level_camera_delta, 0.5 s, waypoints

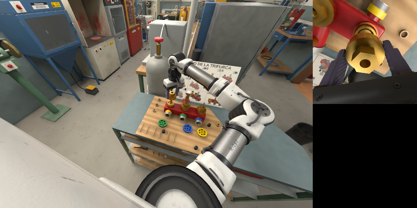R 99 441 500, 0 100 -1, -90 0 -43, 58. Base. Camera 598, 0 72 69, 100 0 0

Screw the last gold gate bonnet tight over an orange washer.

R500531499500500500494 B500500500
